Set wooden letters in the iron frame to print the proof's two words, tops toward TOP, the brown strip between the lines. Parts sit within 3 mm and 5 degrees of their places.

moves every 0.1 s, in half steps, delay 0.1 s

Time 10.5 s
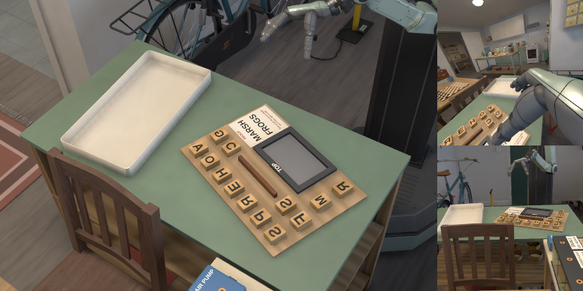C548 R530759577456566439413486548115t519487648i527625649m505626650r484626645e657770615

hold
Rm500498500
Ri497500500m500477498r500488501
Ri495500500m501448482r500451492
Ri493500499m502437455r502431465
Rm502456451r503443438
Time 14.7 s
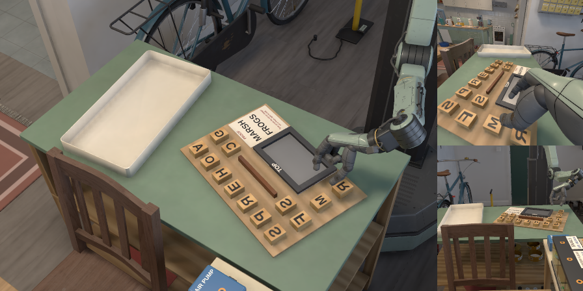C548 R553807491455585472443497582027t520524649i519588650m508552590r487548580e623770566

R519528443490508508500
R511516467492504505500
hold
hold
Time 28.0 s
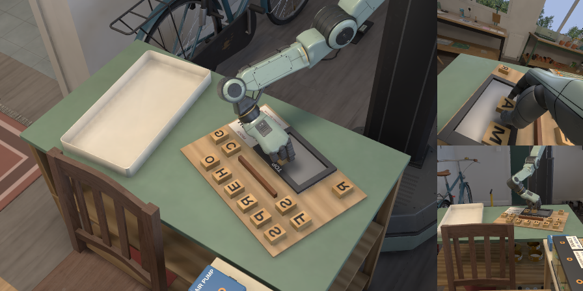C548 R526818524528595515555497416017t520531648i520581650m508554576r486552567e562741575

R500512500t501510498i501490498
R500506500t500505499i500495499
Rt500499500i501500500
Ri500501500
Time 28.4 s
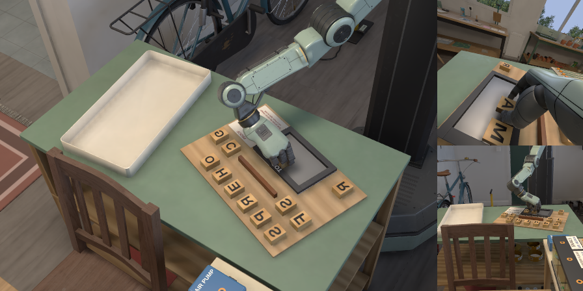C548 R526821524527595515555497417018t520531648i520582650m508554576r486552567e561740574

hold
Rt500499500i499501500
Ri500501500
Rt500497500i500503500
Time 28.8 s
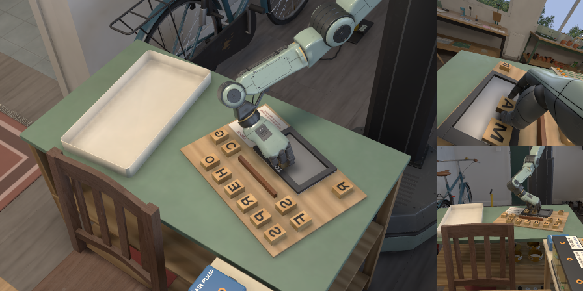C548 R526821524527595515555497417020t520529648i520584650m508554576r486552567e561740574

Ri500502500
Rm500499506r500498505
Rt500499500m500498509r500499506
R501498498508500505500m500499509r501499506
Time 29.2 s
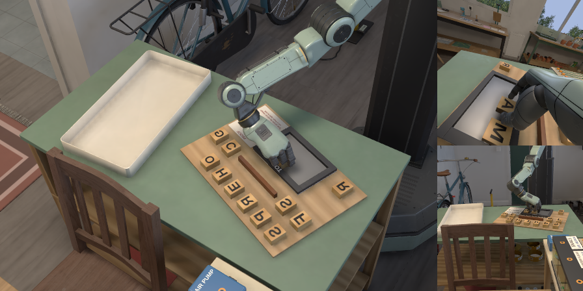C548 R526821524527595515555497417023t520527648i520586650m508552581r486550571e561740574

R502494497520500513500m500500507r501499506
R506494494528500520500m500500503r500498505
R507494493531500522500m499500503r500498505
R503494499527500517500r500499503
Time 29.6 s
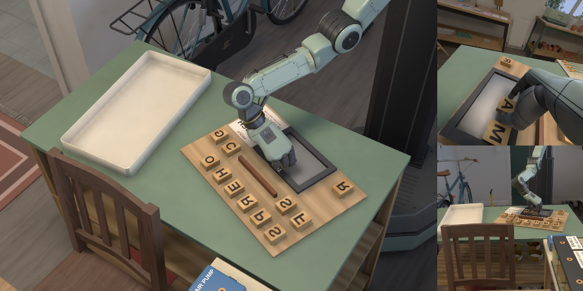C548 R526820524515593533554520418023t520527648i520586650m508552588r486548578e569746571

R494496510514500508500m500501502
R485500521
R480500528
R483500523
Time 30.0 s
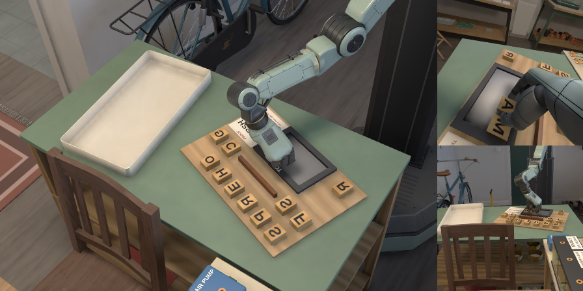C548 R523819528512592538553527420024t520527648i520586650m508552590r487548580e569746572

R493500512
R498500503
hold
hold
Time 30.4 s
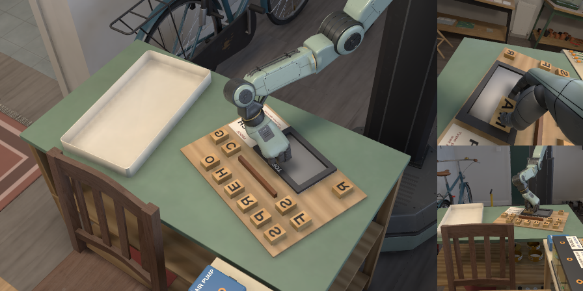C548 R522819530512592538553527420024t520527648i520586650m508553590r487548580e568746572

R503474495500502500500
R505450484497506501500t499498500i499502499
R493454474488522504500t500494500i500505500
R478470467480542509500t500491500i500508500
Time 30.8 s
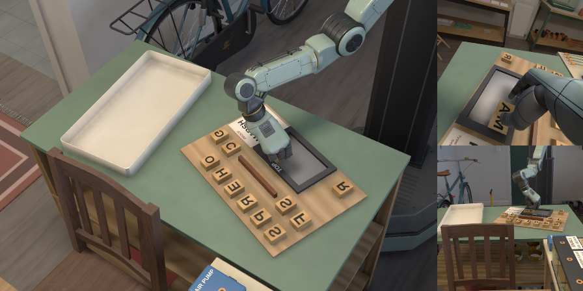C548 R522812526513593533546524415027t519524648i519589650m508553590r487548580e570748574

R472488466477552507500
R471502463475554503500
R469508462476554501500
R469508462477556500500
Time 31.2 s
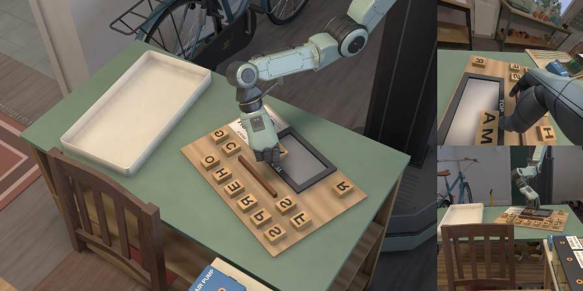C548 R516811517519598510508509401037t520518648i520594650m508553590r487548580e574755580

R469506462477556495500
R471506463478556493500
R471502463480554490500
R471498463480554487500
